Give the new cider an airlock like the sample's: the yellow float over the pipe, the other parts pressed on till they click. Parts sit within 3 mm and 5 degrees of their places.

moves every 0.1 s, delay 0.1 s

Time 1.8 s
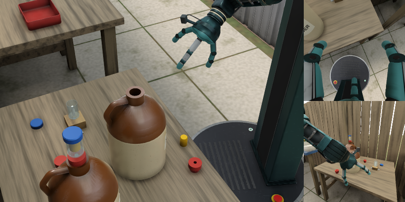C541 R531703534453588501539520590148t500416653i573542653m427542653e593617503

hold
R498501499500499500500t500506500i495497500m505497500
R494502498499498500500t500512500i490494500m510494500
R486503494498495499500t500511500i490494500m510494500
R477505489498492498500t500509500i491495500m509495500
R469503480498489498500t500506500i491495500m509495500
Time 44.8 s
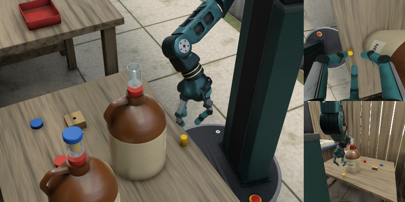C541 R527721473488599490402490515039t500472652i524514652m476514652e555632524

R496534512506487500500
R497524509504491500500
R498514506503494500500
R499506503
R500502501
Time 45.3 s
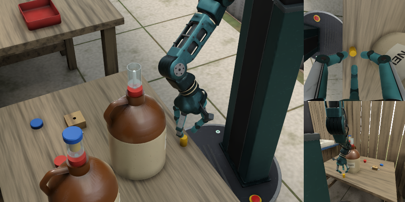C541 R526735478489599495401489496039t500472652i524514652m476514652e548633517

hold
hold
hold
R500503499
R500507499
R500511499
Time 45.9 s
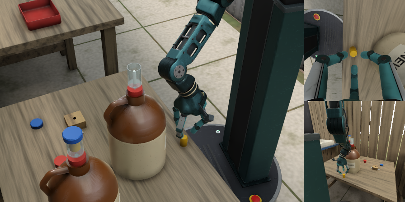C541 R526736478489599495401489496039t500472652i524514652m476514652e547633516

R501514500
R500515499
R500513499
R500509500
R500506501
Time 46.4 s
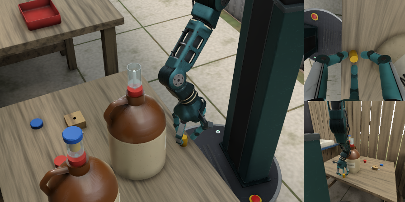C541 R526743478489599496401489496039t500472652i524514652m476514652e543632510

hold
hold
hold
Rt500505500i496498500m504498500
hold
Rt500505500i496498500
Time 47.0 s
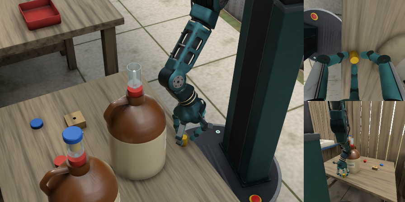C541 R526743478489599495401489496033t500475652i522512652m478513652e542632510

Rt500505500i496498500m504498500
Rt500505500i496498500
Rt500505500i496498500m504498500
Rt500505500i496498500m504498500
Rt500501500i498499500m504498500
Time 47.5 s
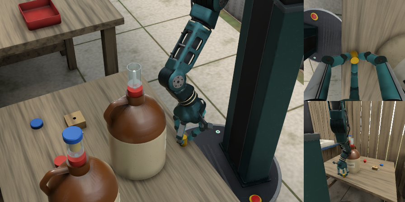C541 R526743478489599495401489496022t500482653i517510653m482510653e542632510

Rt500503498i496498498m503498498
Rt500506497i492495496m507496496
Rt500509496i489493494m510494494
hold
hold
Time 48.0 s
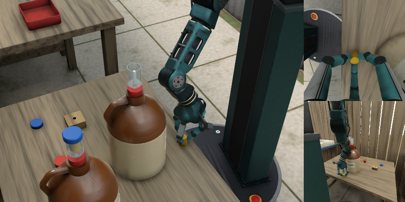C541 R526743478489599495401489496020t500483652i516509652m483510651e542632510

Rm509495496
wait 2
R500497500
R500493500
R500487500498501499500
R500482499496501500500
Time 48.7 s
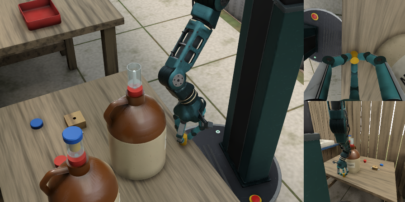C541 R526741477490599495401490496020t500483652i516509652m483510652e544632513

R500481495491502501500
R501482491486503501500
R501485487483504502500
R502488485483504503500
R502491486485503503500
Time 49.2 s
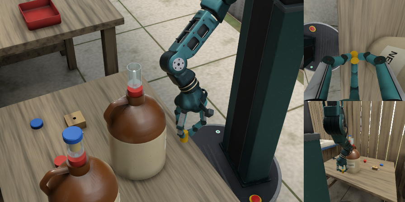C541 R526732472486595473401487504020t500483652i516509652m483510652e554633523

R502493488488502503500
R502495492491502502500
R501497495494501501500
hold
R500500499
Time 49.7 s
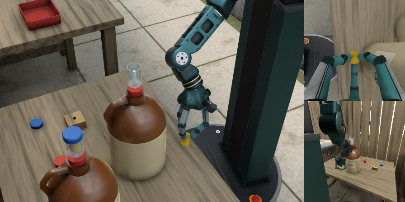C541 R527730468483590460401485509020t500483652i516509652m483510652e557632525

hold
hold
R500496498500502499500
R499491495499504498500
R498482491499508496500
R497475487498512495500
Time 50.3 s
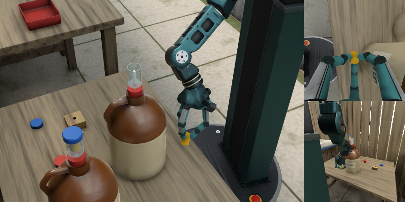C541 R527726466483590460402488515020t500483652i516509652m483510652e558632526

R495468483498516493500
R494464481497518492500
R492462481497519492500
R491462482498518492500
R490462484498519492500
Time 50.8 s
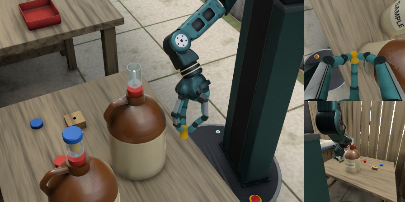C541 R523708457483591462410502544020t500483652i516509652m483510652e561631529

R489462485498519492500
R489462488498519492500
R489461490499519492500
R490461493500519492500
R490461495500519493500
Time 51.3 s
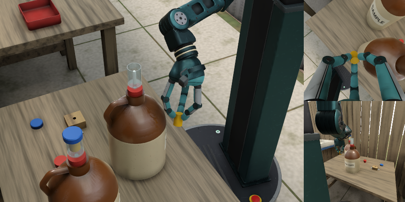C541 R518688451484593466431514571020t500483652i516509652m483510652e561631530

R490461498501519493500
R490461500502520493500
R490461502502520493500
R489462503503519493500
R486464504505519493500
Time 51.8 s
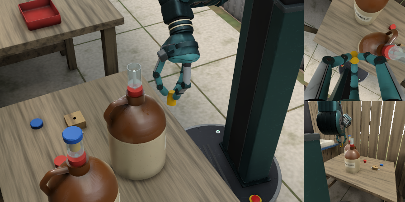C541 R512666452486596476464518591020t500483652i516509652m483510652e559632528

R484465504506519493500
R482467505506519493500
R480469506506519493500
R478472508507519494500
R477474509508518494500
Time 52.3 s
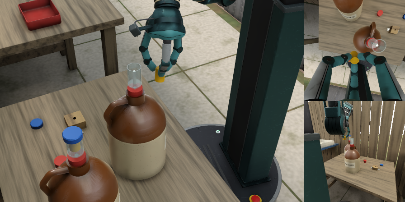C541 R502651455492599490498510600020t500483652i516509652m483510652e548633517

R475476509509518495500
R474478510509518496500
R475483510508516497500
R477487509507514497500
R484491506506510498500
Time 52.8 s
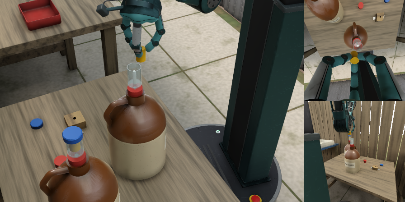C541 R490641460498600505526495597020t500483652i516509652m483510652e533630505

R490494504504506499500
R495497502502503500500
hold
R500500500
hold
Rt500508496i490493495m508495496
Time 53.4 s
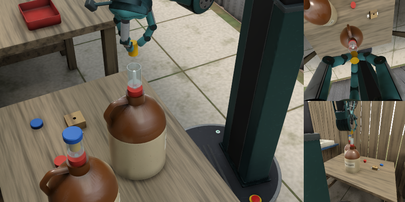C541 R488640461499600508530493595020t500483652i516509652m483510652e530629502

Ri490493495
Ri490493494
Ri490493494
R500501500i490493494
R500504500i491493495
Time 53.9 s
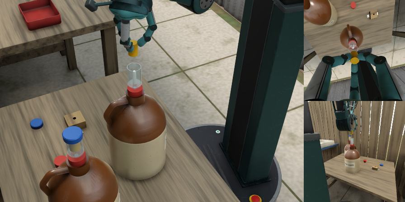C541 R488641461499600508530493595020t500483652i516509651m483510652e530629502

R500509500i491493495
R500514500i491493495
R500518501i491493495
R500521500i491493495
R500521500i491493495
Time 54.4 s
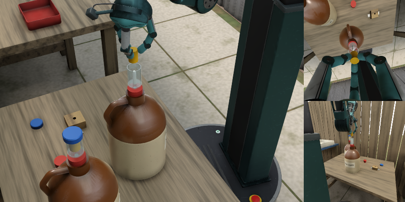C541 R488648461499600508530493595020t500483652i516509652m483510652e534630506

R500519500i491493495
R500516500i491493495
R500511500i491493495
R500507500i491493495
R500504500i491493495
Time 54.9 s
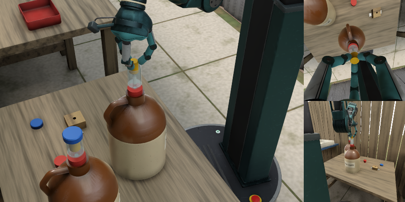C541 R488655461499600508530493595020t500483652i516509652m483510652e537631509

R500502500i491493495
R500501500i491493495
Ri491493495
Ri491493495
Ri491493495
Ri491493495m508495496
Ri491493495m508495496
Rt500506497i493495496m506496497
Rt500502499i498498499m502499499
Rt500499500i501500500m499500500
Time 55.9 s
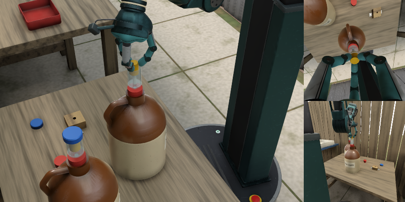C541 R488656461499600508530493595020t500483652i516509652m483510652e538631509

Rt500499500m499501500
Rt500498500i501501500m499501500
Rt500498500i502501500m498501500
Rt500493500i505503500m495503500
Rt500493500i505503500m495503500
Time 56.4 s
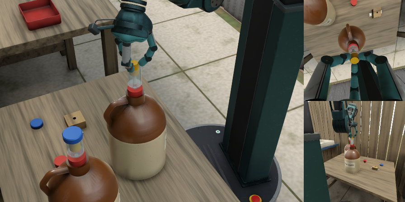C541 R488656461499600508530493595026t500480652i518511652m481511652e538631509

hold
Rt500497500i503502500
hold
hold
hold
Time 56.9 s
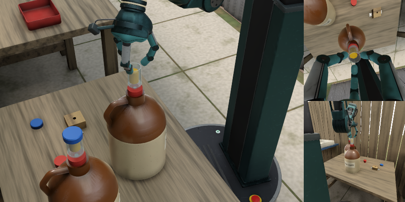C541 R488656461499600508530493595038t500472652i524514652m476514652e538631509

hold
R502499508496500499500
R505498515492500499500
R506498518493500499500
R506499516
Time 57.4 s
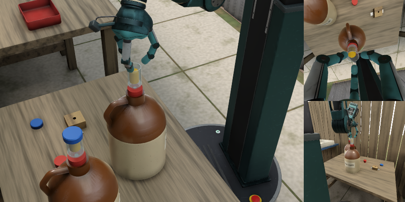C541 R490655466500600500529500596039t500472652i524514652m476514652e542632513

R503504510
R501508503
R499509499
R500507499
R500505501
